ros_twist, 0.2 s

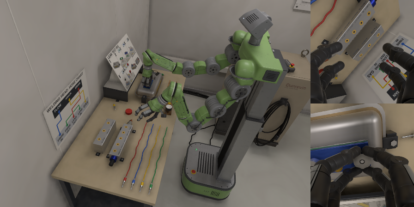R 659 -82 126, -1 0 -100, 13 99 -1, 0, tips 18 -9 146, 18 8 146, -18 7 147, -18 -7 146. L 562 396 250, 60 24 -76, 51 62 60, 64, tips 18 40 147, 18 -40 147, -18 -39 146, -18 39 146. Base. Camera 345 1250 1136, 13 -74 -66, -97 -23 7

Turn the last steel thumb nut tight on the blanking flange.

right_twist: {linear: {x: 0.002, y: 0.000, z: 0.002}, angular: {x: -0.01, y: 0.00, z: -1.93}}
right_gripper: {position: 0.000}
right_thumb: {thumb_x: 0.000, thumb_y: 0.000, thumb_z: 0.000}
right_index: {index_x: 0.000, index_y: -0.012, index_z: -0.006}
right_middle: {middle_x: 0.000, middle_y: -0.008, middle_z: -0.002}
right_ring: {ring_x: 0.000, ring_y: 0.012, ring_z: -0.004}
left_twist: {linear: {x: 0.000, y: 0.000, z: 0.000}, angular: {x: 0.00, y: 0.00, z: 0.00}}
left_gripper: {position: 0.064}
left_thumb: {thumb_x: 0.000, thumb_y: 0.000, thumb_z: 0.000}
left_index: {index_x: 0.000, index_y: 0.000, index_z: 0.000}
left_middle: {middle_x: 0.000, middle_y: 0.000, middle_z: 0.000}
left_ring: {ring_x: 0.000, ring_y: 0.000, ring_z: 0.000}
cmd_vel: {linear: {x: 0.000, y: 0.000}, angular: {z: 0.00}}
